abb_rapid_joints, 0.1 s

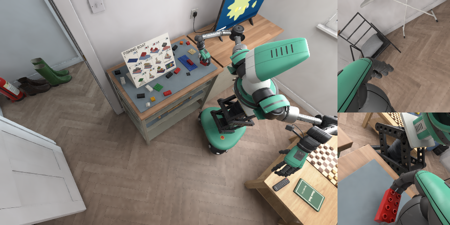R joints 93 117 -80 118 126 -106 -119, 237 -437 65, 0 0 -100, -57 82 0, 59, tips 15 10 124, 24 83 125, 7 84 125, -9 40 59, -21 40 54. L joints 95 145 -43 131 104 -83 33, 245 500 265, 0 1 -100, -77 -64 0, 96, tips 15 12 123, 21 -106 124, 4 -106 125, -13 -107 122, -28 -104 102. Torso joints 145. Base. Camera 865 476 1054, -16 -44 -88, -96 26 4
T_ROB_R: MoveAbsJ [93.5,117.0,-80.5,118.5,125.9,-106.4,-119.3], vmax, fine, tool0;
T_ROB_R: g_MoveTo 59.0;
T_ROB_R: Set_thumb [15.3,9.5,124.4];
T_ROB_R: Set_index [23.8,83.2,125.3];
T_ROB_R: Set_middle [6.7,83.9,125.2];
T_ROB_R: Set_ring [-9.4,39.8,59.0];
T_ROB_R: Set_little [-21.1,39.8,53.6];
T_ROB_L: MoveAbsJ [94.9,145.0,-42.6,130.7,104.4,-83.2,33.2], vmax, fine, tool0;
T_ROB_L: g_MoveTo 96.0;
T_ROB_L: Set_thumb [15.1,12.0,123.1];
T_ROB_L: Set_index [21.1,-105.7,124.2];
T_ROB_L: Set_middle [4.0,-106.3,125.3];
T_ROB_L: Set_ring [-12.5,-106.8,121.6];
T_ROB_L: Set_little [-28.1,-104.4,102.2];
Set_torso [144.7];
Set_base [0.0,0.0,0.0];

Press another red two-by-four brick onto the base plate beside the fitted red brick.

T_ROB_R: MoveAbsJ [93.5,116.8,-80.4,118.5,126.0,-106.4,-119.1], vmax, fine, tool0;
T_ROB_R: g_MoveTo 44.4;
T_ROB_R: Set_thumb [16.0,22.8,123.5];
T_ROB_R: Set_index [23.4,76.0,125.2];
T_ROB_R: Set_middle [6.6,77.6,124.3];
T_ROB_R: Set_ring [-9.5,40.0,57.9];
T_ROB_R: Set_little [-20.9,40.3,52.5];
Set_base [-0.1,0.0,0.0];
